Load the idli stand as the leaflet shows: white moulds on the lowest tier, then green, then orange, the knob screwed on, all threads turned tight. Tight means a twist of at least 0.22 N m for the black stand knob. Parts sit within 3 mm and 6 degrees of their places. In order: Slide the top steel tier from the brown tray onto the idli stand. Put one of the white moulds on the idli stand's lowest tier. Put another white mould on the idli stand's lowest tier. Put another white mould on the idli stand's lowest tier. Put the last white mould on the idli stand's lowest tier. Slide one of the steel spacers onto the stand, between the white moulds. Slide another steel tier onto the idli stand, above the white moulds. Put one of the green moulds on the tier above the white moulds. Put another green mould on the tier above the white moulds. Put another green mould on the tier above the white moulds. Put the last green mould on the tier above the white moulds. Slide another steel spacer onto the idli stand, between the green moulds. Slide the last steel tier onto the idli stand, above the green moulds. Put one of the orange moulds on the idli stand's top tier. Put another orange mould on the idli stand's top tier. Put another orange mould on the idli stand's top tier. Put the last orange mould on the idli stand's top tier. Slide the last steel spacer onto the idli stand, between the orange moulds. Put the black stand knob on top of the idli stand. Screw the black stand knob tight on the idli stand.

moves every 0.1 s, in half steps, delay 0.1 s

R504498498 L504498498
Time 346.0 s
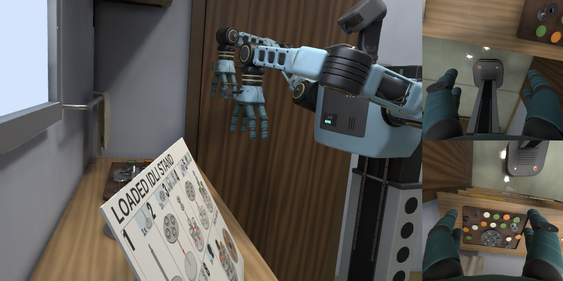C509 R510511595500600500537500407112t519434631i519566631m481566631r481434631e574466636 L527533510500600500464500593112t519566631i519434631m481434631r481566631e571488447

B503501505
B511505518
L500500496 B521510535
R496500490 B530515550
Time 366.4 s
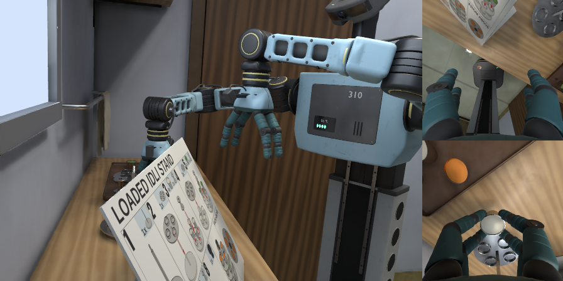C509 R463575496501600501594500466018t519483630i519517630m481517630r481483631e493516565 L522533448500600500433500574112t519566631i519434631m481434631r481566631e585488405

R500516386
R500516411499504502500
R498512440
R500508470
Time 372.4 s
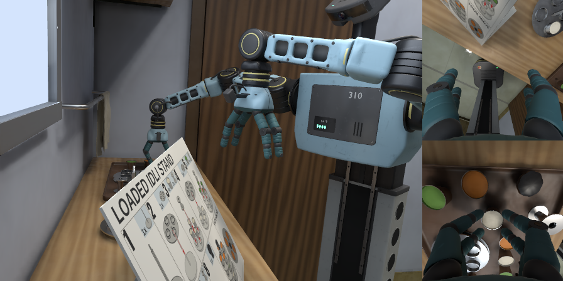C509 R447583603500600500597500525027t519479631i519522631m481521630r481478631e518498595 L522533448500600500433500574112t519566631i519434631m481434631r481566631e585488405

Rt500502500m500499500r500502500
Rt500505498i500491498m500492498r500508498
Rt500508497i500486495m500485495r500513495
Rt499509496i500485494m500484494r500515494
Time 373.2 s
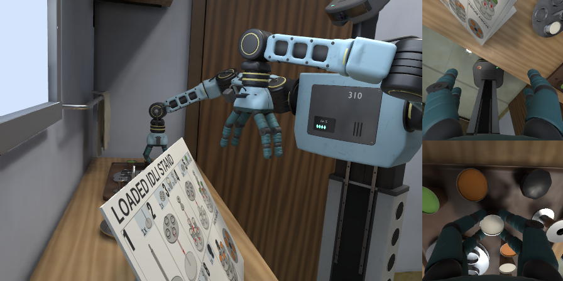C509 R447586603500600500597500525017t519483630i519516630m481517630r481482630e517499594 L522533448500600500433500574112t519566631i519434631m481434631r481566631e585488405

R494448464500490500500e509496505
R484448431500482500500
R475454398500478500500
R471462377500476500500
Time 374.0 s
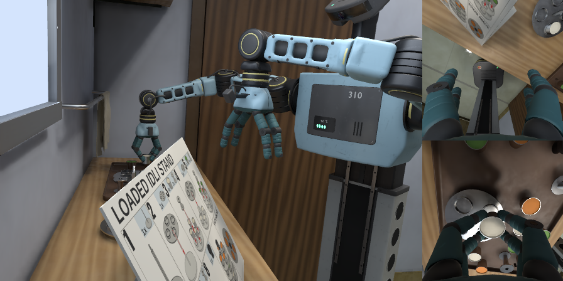C509 R440573573500600501589499545015t519484629i519515630m481515630r481484630e512501591 L522533448500600500433500574112t519566631i519434631m481434631r481566631e585488405

R487488362497474501500
R490490361497474501500
R496494361500474500500
R500498362500474500500
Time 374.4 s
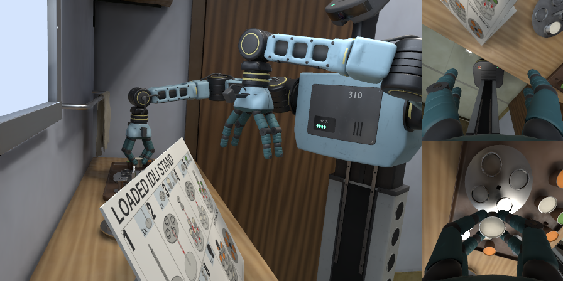C509 R438571552500600500582500557015t519484629i519515630m481515630r481484630e506505586 L522533448500600500433500574112t519566631i519434631m481434631r481566631e585488405

R505500362500474500500
R506502362499474502500
R511506362499472502500
R513508360499472502500e460526420
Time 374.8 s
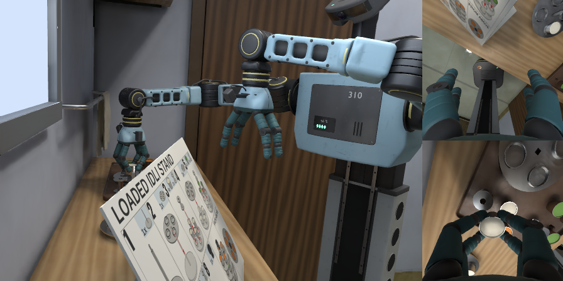C509 R438571524500600500570500571015t519484629i519515630m481515630r481484630e496513572 L522533448500600500433500574112t519566631i519434631m481434631r481566631e585488405

R517510362498472499500
R519512362500472500500
R523516364500472500500
R527520365499472502500t500506498i500489496
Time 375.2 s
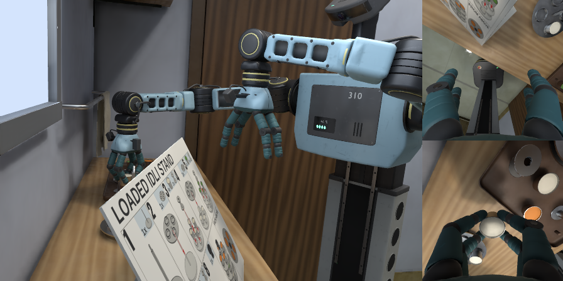C509 R440573503500600500559499581015t519484629i519515630m481515630r481484630e491516560 L522533448500600500433500574112t519566631i519434631m481434631r481566631e585488405

R528522372497472501500
R528522380497474501500
R525520407499478502500
R519518435499484502500
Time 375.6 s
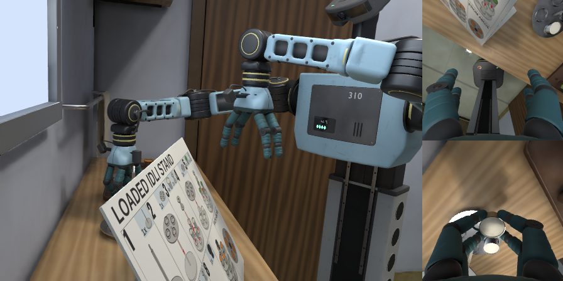C509 R444578478501600500543499590015t519484629i519515630m481515630r481484630e488520539 L522533448500600500433500574112t519566631i519434631m481434631r481566631e585488405

R512510466499490502500
hold
hold
hold
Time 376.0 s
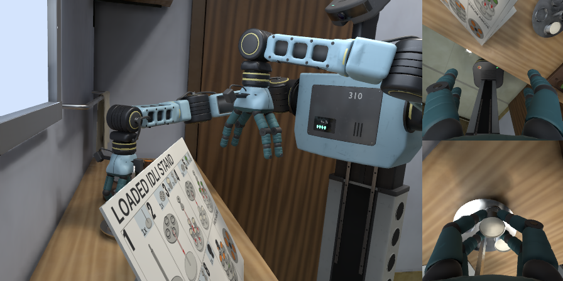C509 R446580471500600500537500593015t519484629i519515630m481515630r481484630e488521535 L522533448500600500433500574112t519566631i519434631m481434631r481566631e585488405

hold
hold
hold
R499504502489500496500
R499510504482500491500
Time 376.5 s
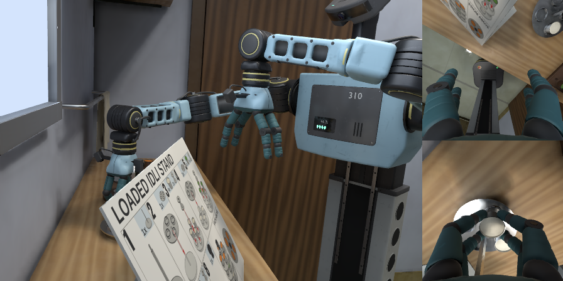C509 R446580471500600500537500593015t519484629i519515630m481515630r481484630e488521536 L522533448500600500433500574112t519566631i519434631m481434631r481566631e585488405

R498518506484500492500
R501520504t500504499i500492497m500490496r500509497
R504514501t500501500i500497499m500497499r500503499
R504506499t500499500i500501500m500501500r500499500
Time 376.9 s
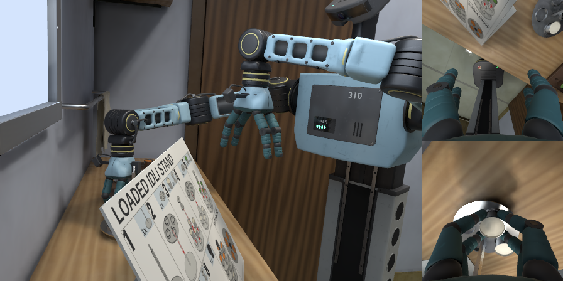C509 R445583472504600492537506593015t519484630i519515630m481515630r481483630e488522538 L522533448500600500433500574112t519566631i519434631m481434631r481566631e585488405

Rt500497500i500503500m500503500r500497500
Rt500495500i500505500m500505500r500496500
hold
hold
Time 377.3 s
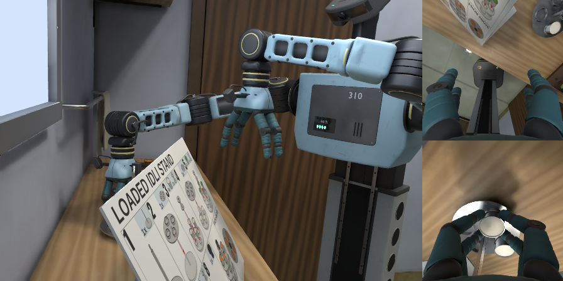C509 R445584472504600492537506593024t519479630i519519630m481519630r481480630e489523538 L522533448500600500433500574112t519566631i519434631m481434631r481566631e585488405

Rt500500499i500501500r500499500
R503498499t500501500
Rt500499500i500501500m500501500r500499500
Rt500498501i500502501m500502501r500498501
hold
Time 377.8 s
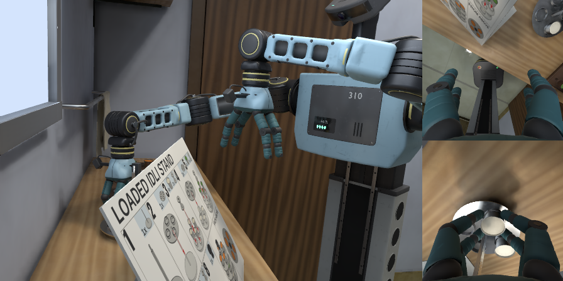C509 R445584472504600492537506593027t519478630i519521630m481522630r481478630e489523538 L522533448500600500433500574112t519566631i519434631m481434631r481566631e585488405

Ri500502501m500502501
Rt499499500i500502500r500499500
R504494501t499498500i500502500m500502500r500499500
R504482501t500498501
R503466503500498500500r500499500
R502460520500490500500
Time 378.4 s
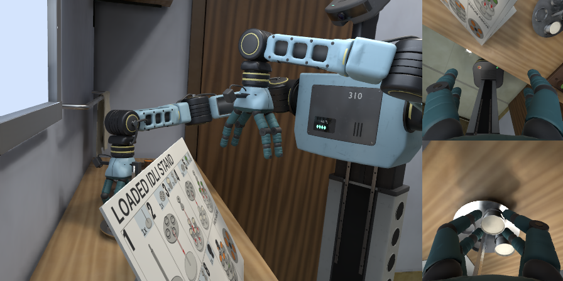C509 R445582472504600492537506593033t519475631i519524631m481525631r481476631e488523538 L522533448500600500433500574112t519566631i519434631m481434631r481566631e585488405

R498462542502480501500
R494468572504470501500
R491470592504464501500
R492472605504460501500
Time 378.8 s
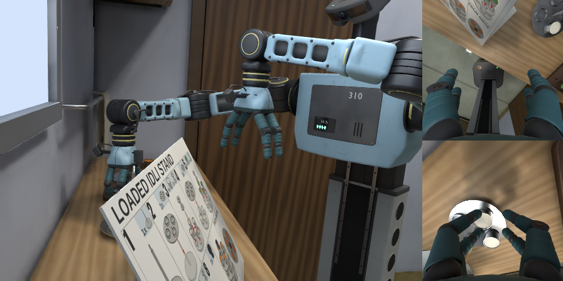C509 R444576480504600493525505597034t519475631i519524631m481525631r481475631e488520544 L522533448500600500433500574112t519566631i519434631m481434631r481566631e585488405

R493476610503458503500
R494480612503456503500
R495486615504456501500
R497492616504456501500
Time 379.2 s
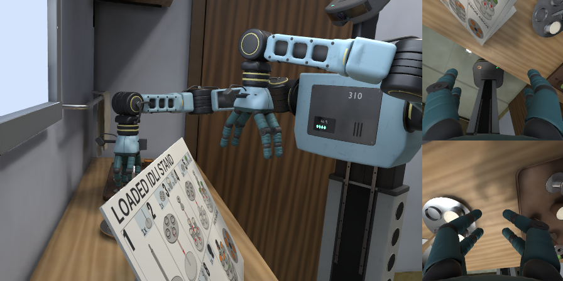C509 R443572502503600496496504600034t519475631i519524631m481525631r481475631e492516562 L522533448500600500433500574112t519566631i519434631m481434631r481566631e585488405

R502496615503458503500
R505504616503458503500
R510510616503458503500
R514518611503458503500
